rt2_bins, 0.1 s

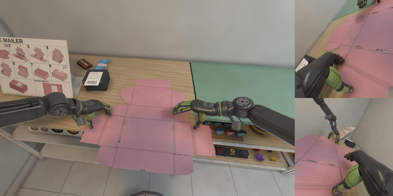R 458 -121 41, -8 48 -87, 32 84 44, 96, tips 17 -13 123, 21 106 124, 4 106 125, -13 107 122, -28 104 102. L 429 273 15, -1 -1 -100, -83 56 0, 84, tips 13 5 124, 21 -95 126, 4 -94 125, -12 -97 122, -28 -97 106. Base. Head 7 48. Camera 95 9 570, 66 8 -74, 12 -99 0

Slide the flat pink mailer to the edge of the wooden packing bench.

0 127 128 128 132 126 129 0 128 128 128 128 128 128 128 128 128 128 128 128 128 128 128 128 128 128 128 128 128 70 128 129 128 128 127 128 128 128 128 128 128 128 128 128 128 128 128 128 128 128
